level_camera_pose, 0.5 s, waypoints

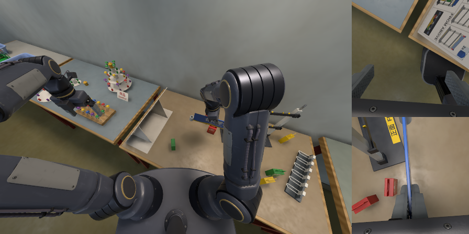R 244 582 379, 39 91 -14, -33 0 -94, 4. L -410 430 326, 0 100 0, 100 0 0, 110. Base. Head 0 54. Camera 831, 0 81 58, 100 0 0
R561645345539591486467500406004 L397607332500600500600500500110 B500500500 E500500

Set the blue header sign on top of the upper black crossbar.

R594609347541591489475500403000 L398607332
